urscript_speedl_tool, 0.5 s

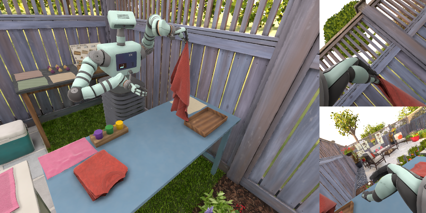R -71 464 914, 96 29 5, 5 0 -100, 36, tips 13 15 105, 17 63 105, 4 64 105. L 168 163 1025, 55 76 35, -64 65 -41, 0, tips 13 -35 106, 18 -43 106, 4 -40 106. Base. Camera 775, 2 53 85, 100 -4 0

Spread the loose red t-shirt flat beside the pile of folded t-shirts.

speedl(in_tool([0.000, 0.000, 0.000, 0.00, 0.00, 0.00]), a=5) # right
rq_move(141) # right
set_thumb([0.000, 0.000, 0.000]) # right
set_index([0.000, 0.000, 0.000]) # right
set_middle([0.000, 0.000, 0.000]) # right
speedl(in_tool([0.000, 0.000, 0.000, 0.00, 0.00, 0.00]), a=5) # left
rq_move(255) # left
set_thumb([0.000, 0.000, 0.000]) # left
set_index([0.000, 0.000, 0.000]) # left
set_middle([0.000, 0.000, 0.000]) # left
set_base([0.000, 0.000, 0.000])
